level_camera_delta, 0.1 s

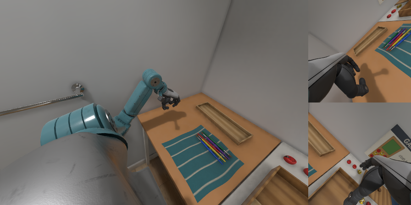R 461 297 65, 0 100 0, 86 0 50, 96, tips 15 -12 123, 21 106 124, 4 106 125. L 91 383 433, 0 100 0, -89 0 -45, 13, tips 18 -27 107, 18 -66 108, 6 -44 74. Base. Head 60 38. Camera 504, 0 62 78, 100 0 0

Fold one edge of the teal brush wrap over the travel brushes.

R500500499500500500500 L500500499500500500500t500500500i500501500m500500499 B499506532 E499500
